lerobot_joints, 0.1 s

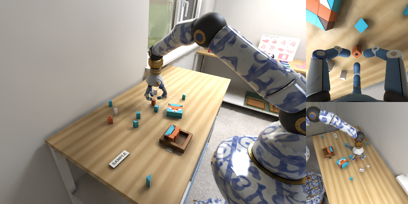R joints 6 56 -25 70 24 60 -54, 604 -199 42, -1 1 -100, 94 34 -1, 35, tips 0 -26 133, 22 13 133, -22 13 133. Torso joints 510. Base. Camera 247 479 489, 40 -75 -52, -87 -50 5
{"j1.pos": 6.4, "j2.pos": 55.9, "j3.pos": -24.9, "j4.pos": 70.1, "j5.pos": 24.1, "j6.pos": 59.7, "j7.pos": -54.1, "grip.pos": 25, "thumb_x.pos": 0.0, "thumb_y.pos": -25.9, "thumb_z.pos": 133.0, "index_x.pos": 21.9, "index_y.pos": 12.6, "index_z.pos": 132.9, "middle_x.pos": -22.4, "middle_y.pos": 12.7, "middle_z.pos": 133.1, "t1.pos": 510.0, "forward.pos": 0.0, "left.pos": 0.0, "turn_left.pos": 0.0}

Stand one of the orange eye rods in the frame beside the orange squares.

{"j1.pos": 6.4, "j2.pos": 55.7, "j3.pos": -24.8, "j4.pos": 70.8, "j5.pos": 24.3, "j6.pos": 58.7, "j7.pos": -54.3, "grip.pos": 25, "thumb_x.pos": 0.0, "thumb_y.pos": -25.8, "thumb_z.pos": 133.0, "index_x.pos": 21.7, "index_y.pos": 13.3, "index_z.pos": 132.8, "middle_x.pos": -22.5, "middle_y.pos": 12.8, "middle_z.pos": 133.0, "t1.pos": 510.0, "forward.pos": 0.1, "left.pos": 0.0, "turn_left.pos": 0.0}
